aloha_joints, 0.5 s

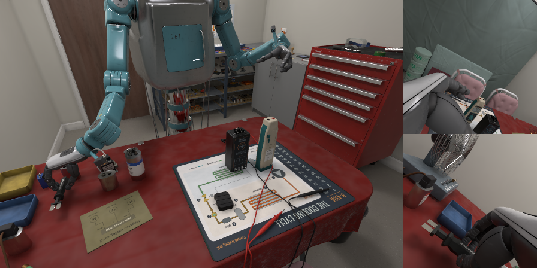R joints 23 16 17 59 -48 -78 95, 392 -602 51, -5 -32 -95, -28 -91 32, 15, tips 14 30 124, 21 60 125, 4 61 125. L joints 6 22 15 113 80 -69 32, 447 211 312, 3 -95 -31, -100 -5 7, 96, tips 15 12 123, 21 -106 124, 4 -106 125. Torso joints 382. Base. Camera 1019 -480 494, -73 45 -51, 54 84 -3
[0.099, 0.386, 0.267, 1.973, 1.403, -1.211, 0.565, 1.00, 0.015, 0.012, 0.123, 0.021, -0.106, 0.124, 0.004, -0.106, 0.125, 0.408, 0.275, 0.304, 1.027, -0.835, -1.367, 1.654, 0.16, 0.014, 0.030, 0.124, 0.021, 0.060, 0.125, 0.004, 0.061, 0.125, 0.382, 0.000, 0.000, 0.000]

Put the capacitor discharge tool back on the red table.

[0.099, 0.386, 0.266, 1.973, 1.403, -1.211, 0.565, 1.00, 0.015, 0.012, 0.123, 0.021, -0.106, 0.124, 0.004, -0.106, 0.125, 0.460, 0.283, 0.293, 0.836, -0.860, -1.283, 1.779, 0.00, 0.015, 0.048, 0.118, 0.021, 0.051, 0.122, 0.005, 0.053, 0.122, 0.382, 0.000, 0.000, 0.000]
